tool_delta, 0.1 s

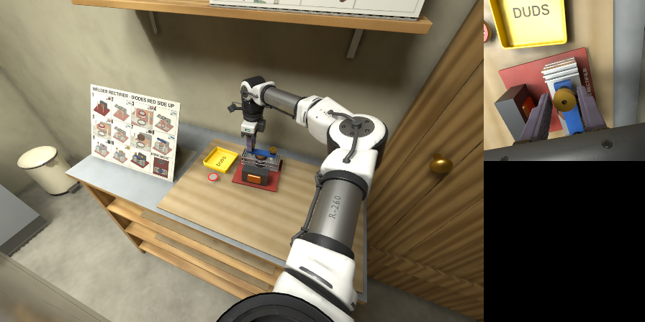R 36 504 606, 0 100 0, 32 0 95, 34. Base. Head 23 44. Camera 1456, 0 70 72, 100 0 0

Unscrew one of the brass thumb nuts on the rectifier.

R500500500500500510466 B500500500 E500500
